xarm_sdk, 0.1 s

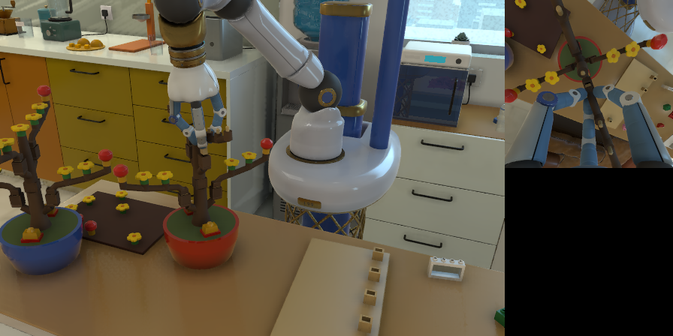R 506 -101 273, -17 3 -99, -4 100 4, 9, tips 0 -12 144, 14 8 145, -9 5 144. Base. Camera 1198 289 585, -84 -35 -42, -39 92 1
arm.set_servo_cartesian([505.7, -100.7, 273.2, 177.6, -9.5, -177.4])
arm.set_gripper_position(53)
arm.move_thumb(0.0, -11.5, 143.7)
arm.move_index(13.5, 7.7, 145.1)
arm.move_middle(-9.0, 4.9, 144.0)
base.move(0.0, 0.0, 0.0)

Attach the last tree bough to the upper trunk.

arm.set_servo_cartesian([505.8, -100.7, 265.0, 177.7, -9.6, -177.8])
arm.set_gripper_position(0)
arm.move_thumb(2.0, -0.6, 137.5)
arm.move_index(-14.5, -12.2, 121.1)
arm.move_middle(2.1, 5.8, 139.7)
base.move(0.1, 0.1, 0.0)
